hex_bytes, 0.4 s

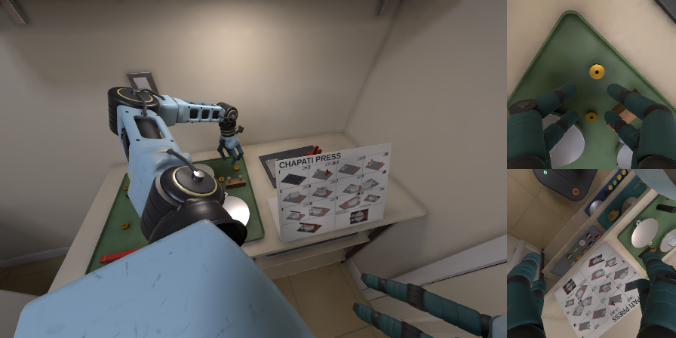R 197 281 2, -19 92 34, -82 -34 46, 112, tips 19 -66 131, 19 66 131, -19 66 131, -19 -66 131. L -103 524 580, 0 100 0, 80 0 -60, 33, tips 19 25 130, 19 -24 130, -19 -24 130, -19 24 130. Base. Head 60 46. Camera 1438, 0 72 70, 100 0 0

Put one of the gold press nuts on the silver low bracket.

7FF800800800800800000800800800800800800800800800800800800810867AC77F88248039F6800800800800800800800800800800800800800800800800800
